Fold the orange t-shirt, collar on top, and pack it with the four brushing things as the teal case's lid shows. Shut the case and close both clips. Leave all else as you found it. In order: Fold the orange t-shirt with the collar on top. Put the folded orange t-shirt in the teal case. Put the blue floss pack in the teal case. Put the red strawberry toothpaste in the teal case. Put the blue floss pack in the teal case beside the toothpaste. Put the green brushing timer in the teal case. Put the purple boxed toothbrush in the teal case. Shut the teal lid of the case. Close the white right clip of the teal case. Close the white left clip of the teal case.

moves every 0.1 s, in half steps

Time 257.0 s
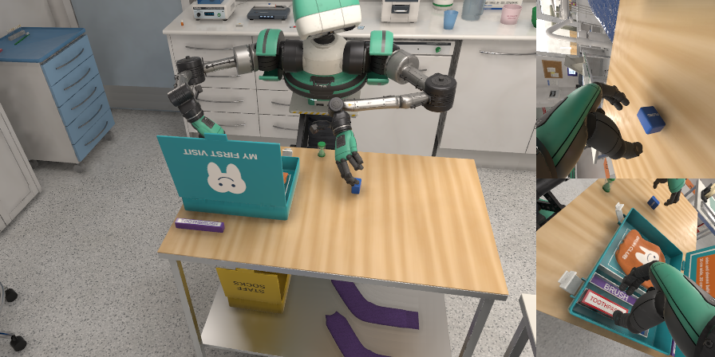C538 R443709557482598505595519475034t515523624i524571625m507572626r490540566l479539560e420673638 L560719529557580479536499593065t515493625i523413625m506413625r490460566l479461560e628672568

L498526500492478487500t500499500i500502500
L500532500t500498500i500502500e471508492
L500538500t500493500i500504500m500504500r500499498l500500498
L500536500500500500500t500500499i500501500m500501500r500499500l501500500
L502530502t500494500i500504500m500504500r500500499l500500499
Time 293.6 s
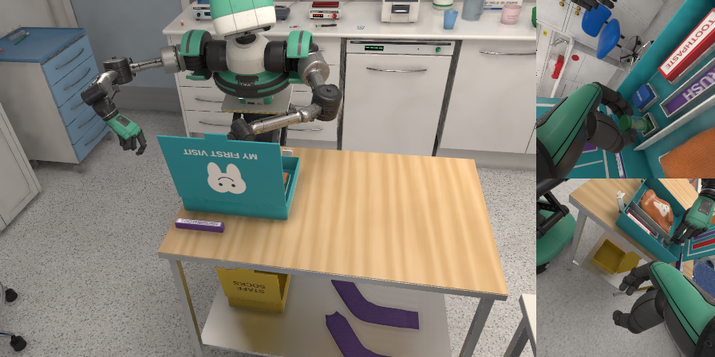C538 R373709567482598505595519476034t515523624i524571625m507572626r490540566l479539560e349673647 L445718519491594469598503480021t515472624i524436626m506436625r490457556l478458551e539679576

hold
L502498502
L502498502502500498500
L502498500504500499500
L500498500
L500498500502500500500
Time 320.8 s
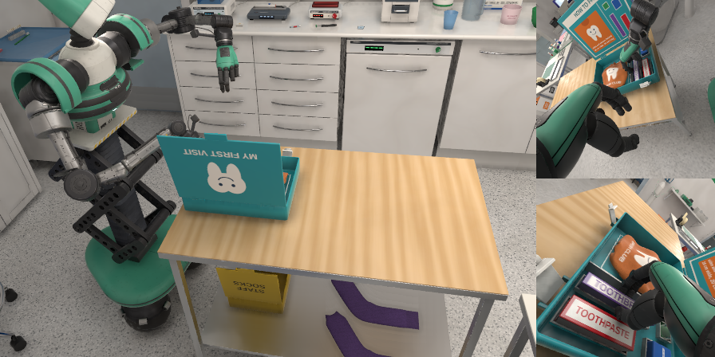C538 R451727549512599498597488480018t515530624i523563625m506563624r490543556l478542550e353700506 L453680622500600500488500599040t515481624i524426626m507426625r490460566l479461559e405650712

Rt500499500i500501500m500501500
Rt500499500i500502500m500502500
hold
hold
Rm500502501
hold
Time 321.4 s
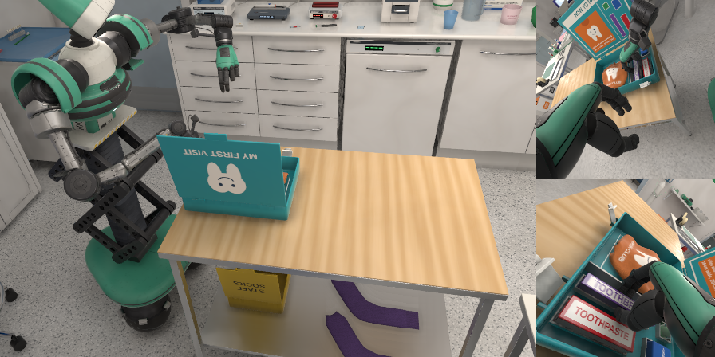C538 R451727549512599498597488479021t515528624i523565625m506563624r490543556l478542550e353700506 L453680622500600500488500599040t515481624i524426626m507426625r490460566l479461559e405650712

Rm500503501
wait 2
R500492500m500503501e505492495
R500484500t500499500m500504501
R500474500
R498470502t500498500i500502500r500498504l500499504
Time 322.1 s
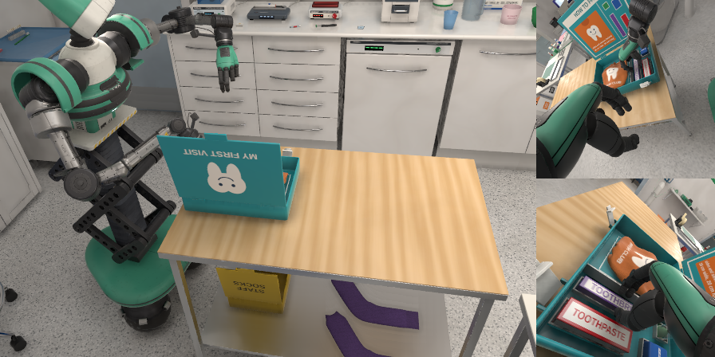C538 R451725549512599498597488479024t515528624i523565625m506567625r490543556l478542550e354699506 L453680622500600500488500599040t515481624i524426626m507426625r490460566l479461559e405649712

R498462502t500498500r500499504l500499503
R496460501t500498500i501503500m500501500r500498507l501498506
R496460501r500500504l500499502
R496464501t500498500i500502500m500501500r500500504l500500502
R496472499m500501500r500500502l500500502
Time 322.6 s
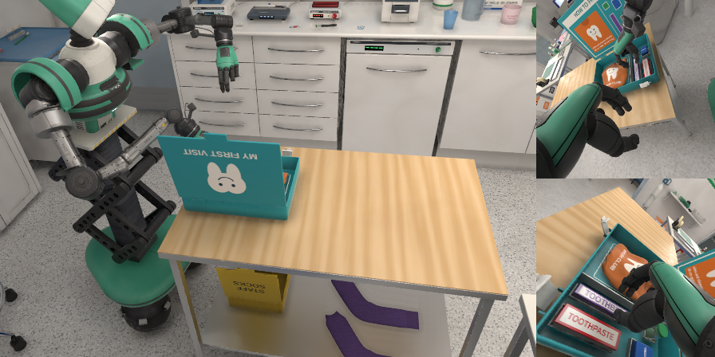C538 R450716549512599498597488479028t515525624i524568625m506569625r490541563l478540556e356697505 L453680622500600500488500599040t515481624i524426626m507426625r490460566l479461559e405650712

R498478500r500500502
hold
R500494500r500499501l500500502
Rr500499501
Rl501500501
Rr500500501
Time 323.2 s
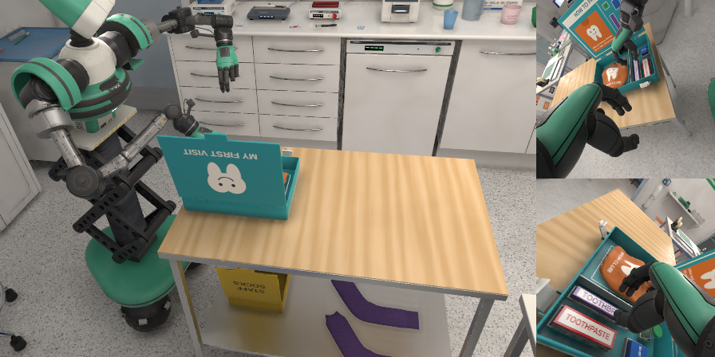C538 R450713549512599498597488479030t514524624i523569625m506569625r490540565l478540559e357696505 L453680622500600500488500599040t515481624i524426626m507426625r490460566l479461559e405650712

B500502498
Rl500499501 B499509489
R500500502 B497520476
B496531464
B496540454
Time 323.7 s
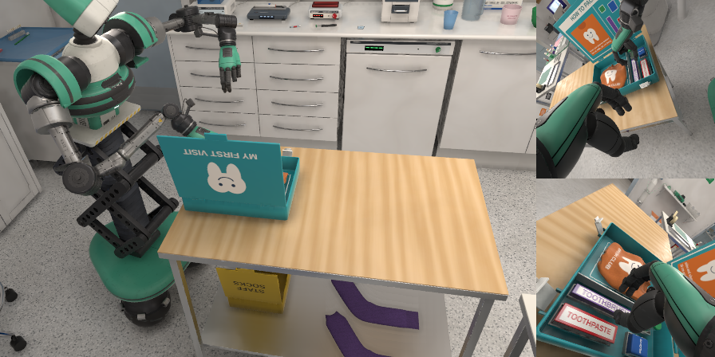C538 R447713549511599497595488472030t514524624i523569625m506569625r490540566l478539560e353696511 L456680622500600500495500600040t515481624i524426626m507426625r490460566l479461559e412650715

B496547445
B495551439
B495552437
B495552438
B495549442
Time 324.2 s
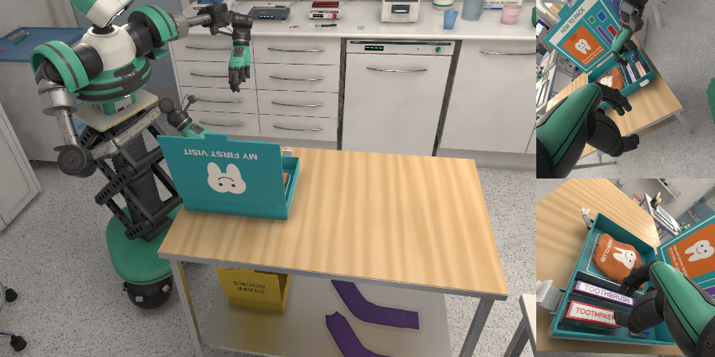C538 R442713552511599495588488453030t514524624i523569625m506569625r490540566l478539560e342696532 L465680621500600500516500599040t515481624i524426626m507426625r490460566l479461559e441650720

B495543450
B496534459
B497525471
B498514484
hold
